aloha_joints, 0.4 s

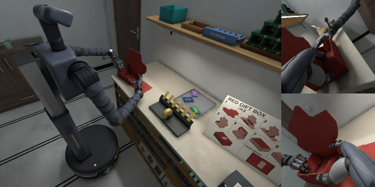R joints 9 21 -20 87 111 -33 -7, 539 -58 65, 4 99 -10, 100 -3 9, 96, tips 21 5 125, 22 114 121, 16 127 120, -11 46 106, -19 34 61. L joints 54 40 -65 68 128 -66 -90, 551 144 47, 2 -41 -91, 5 91 -41, 17, tips 16 -35 122, 24 -67 125, 7 -67 126, -11 -45 58, -22 -41 51. Torso joints 711. Base. Camera -147 -823 807, 53 52 -67, 71 -70 2
[0.942, 0.703, -1.140, 1.182, 2.236, -1.145, -1.578, 0.18, 0.016, -0.035, 0.122, 0.024, -0.067, 0.125, 0.007, -0.067, 0.126, -0.011, -0.045, 0.058, -0.022, -0.041, 0.051, 0.149, 0.359, -0.346, 1.520, 1.934, -0.581, -0.121, 1.00, 0.021, 0.005, 0.125, 0.022, 0.114, 0.121, 0.016, 0.127, 0.120, -0.011, 0.046, 0.106, -0.019, 0.034, 0.061, 0.711, 0.000, 0.000, 0.000]

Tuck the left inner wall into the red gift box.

[0.929, 0.664, -1.140, 1.098, 2.249, -1.173, -1.605, 0.36, 0.015, -0.023, 0.124, 0.024, -0.073, 0.125, 0.006, -0.072, 0.125, -0.010, -0.041, 0.064, -0.021, -0.039, 0.055, 0.163, 0.364, -0.359, 1.496, 1.929, -0.578, -0.087, 0.89, 0.022, 0.011, 0.125, 0.022, 0.114, 0.120, 0.006, 0.123, 0.122, -0.011, 0.045, 0.105, -0.019, 0.034, 0.061, 0.710, 0.000, 0.000, 0.000]
